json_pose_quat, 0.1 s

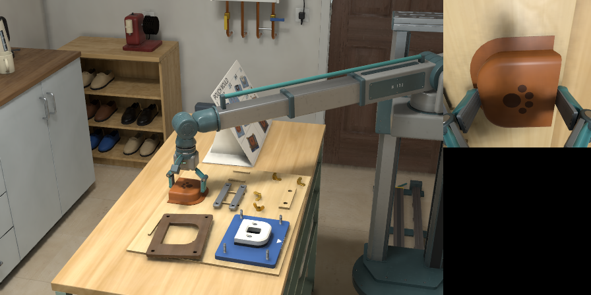R 544 -765 27, 0 -1 -100, -3 -100 1, 96. Base. Camera 2163 -218 996, -87 -23 -43, -25 97 -2
{"arm": {"position": [0.544, -0.765, 0.027], "rotation": [0.003, 1.000, -0.015, -0.002], "gripper": 0.096}, "base": [0.000, 0.000, 0.000]}

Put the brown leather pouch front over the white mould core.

{"arm": {"gripper": 0.088}}
